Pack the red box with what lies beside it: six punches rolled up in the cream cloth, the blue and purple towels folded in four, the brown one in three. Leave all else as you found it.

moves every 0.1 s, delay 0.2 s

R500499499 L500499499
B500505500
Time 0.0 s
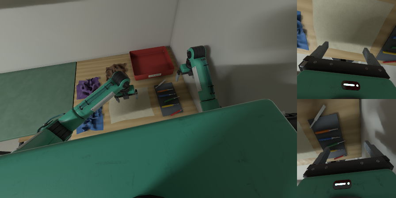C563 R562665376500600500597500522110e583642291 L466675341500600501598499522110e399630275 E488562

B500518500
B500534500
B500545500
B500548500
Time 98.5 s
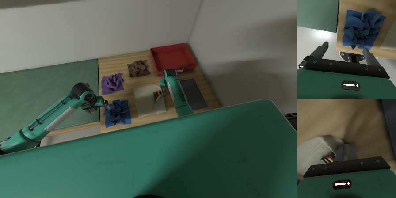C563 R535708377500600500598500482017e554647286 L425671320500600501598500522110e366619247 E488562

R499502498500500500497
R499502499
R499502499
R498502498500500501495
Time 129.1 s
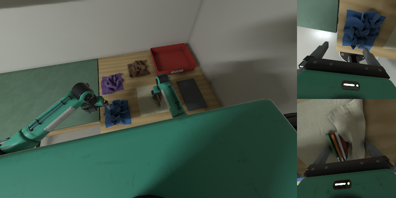C563 R522707364500600500598500522110e553650276 L425671320500600501598500522110e366619247 E488562

R503499500500500500493
R506499501
R506499501500500501492
R505500501
R505500500501500500494
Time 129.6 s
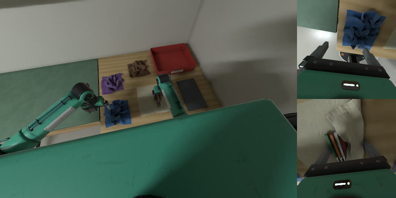C563 R523707364500600500598500522103e553650276 L425671320500600501598500522110e366619247 E488562

R505499500
R505499500500500500493
R505499500
R505499500500500500493
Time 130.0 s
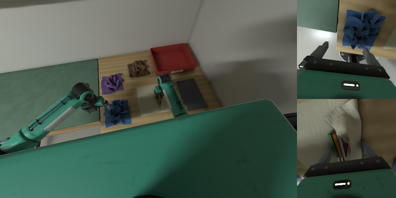C563 R525707365500600500598500522089e554650276 L425671320500600501598500522110e366619247 E488562

R505499500
R505500500500500500492
R505500500
R505499500500500500493
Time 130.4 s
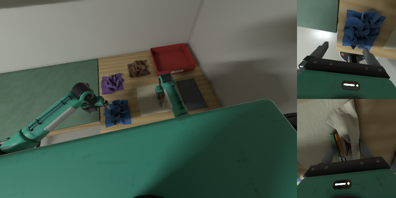C563 R527707365500600500598500522071e555650276 L425671320500600501598500522110e366619247 E488562

R505499500
R505500501
R505500501500500500493
R505499500
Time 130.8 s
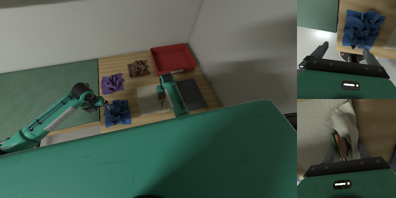C563 R528707365500600500598500522069e556650277 L425671320500600501598500522110e366619247 E488562

R505499500
R505500500
R504500500
R503499500
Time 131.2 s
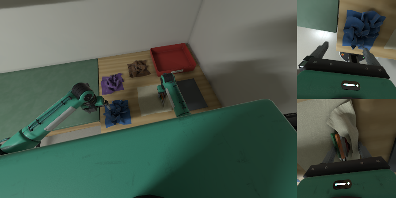C563 R530707366500600500598500522068e557650277 L425671320500600501598500522110e366619247 E488562

hold
hold
hold
hold
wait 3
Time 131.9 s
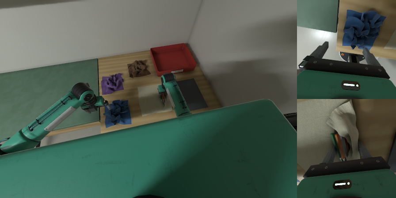C563 R531707366500600500598500522068e557650277 L425671320500600501598500522110e366619247 E488562

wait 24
R501500499500500500509
hold
hold
R501499499500500501509
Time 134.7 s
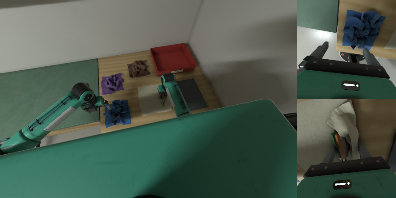C563 R531708366500600500598500522069e557650277 L425671320500600501598500522110e366619247 E488562

hold
hold
hold
hold
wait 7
